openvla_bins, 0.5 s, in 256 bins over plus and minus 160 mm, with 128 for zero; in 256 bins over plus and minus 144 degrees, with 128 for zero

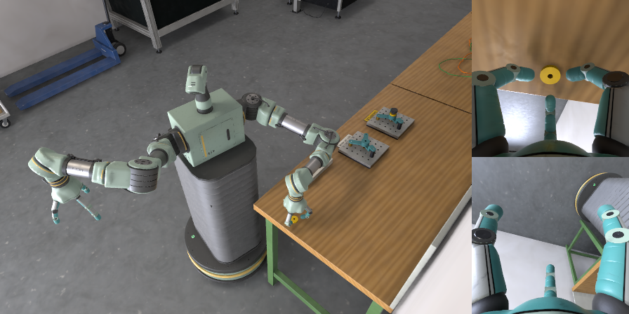R -542 180 1163, 8 69 72, 84 -44 32, 142, tips 0 -82 147, 71 41 147, -71 41 147. L 253 263 1446, 8 69 72, 99 -1 -10, 51, tips 0 34 134, 29 -17 134, -28 -16 134. Base. Camera 1264, -8 -69 -72

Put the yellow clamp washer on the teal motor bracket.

128 128 128 128 128 128 255 128 128 128 128 128 128 128 128 128 129 133 135 128 128 128 82 128 125 126 124 130 127 131 130 127 128 128 128
